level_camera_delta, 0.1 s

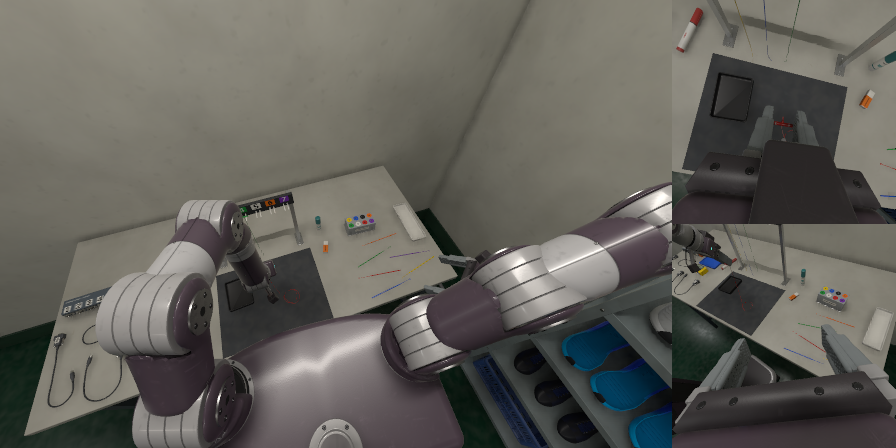R 279 643 281, -65 59 48, 55 -6 83, 94. L -263 813 376, -22 83 51, 92 0 39, 29. Camera 1830, 0 82 57, 100 0 0

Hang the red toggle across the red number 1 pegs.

R500500500500500500500 L451476513503501502494
